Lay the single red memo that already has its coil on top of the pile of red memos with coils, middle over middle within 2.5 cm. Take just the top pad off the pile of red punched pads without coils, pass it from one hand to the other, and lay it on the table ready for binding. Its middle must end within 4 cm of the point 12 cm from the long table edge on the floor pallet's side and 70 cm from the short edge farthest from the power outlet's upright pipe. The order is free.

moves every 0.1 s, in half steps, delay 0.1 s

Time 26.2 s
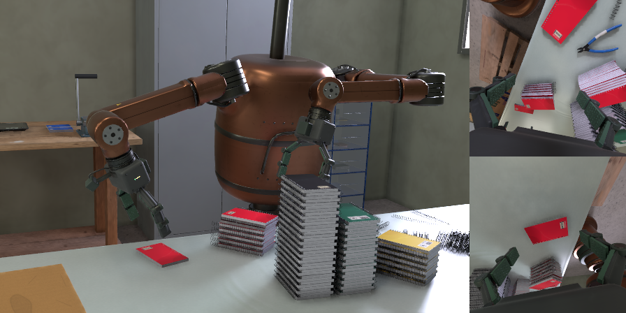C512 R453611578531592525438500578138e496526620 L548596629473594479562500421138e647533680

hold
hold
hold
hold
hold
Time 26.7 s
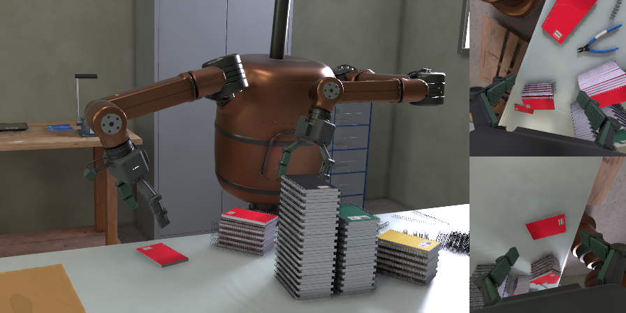C512 R453607578531592525437500578138e496524620 L548596629473594479562500421138e647533680

hold
hold
hold
hold
hold
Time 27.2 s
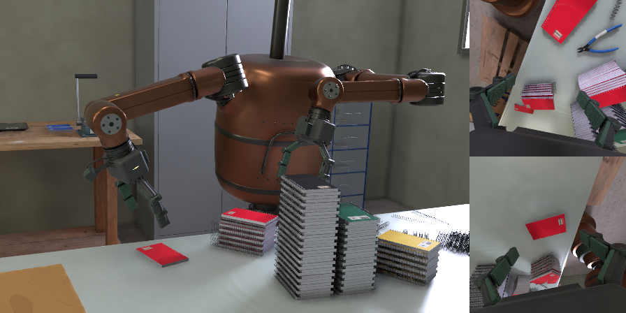C512 R453607578531592525437500578138e496524620 L548596629473594479562500421138e647533680

done
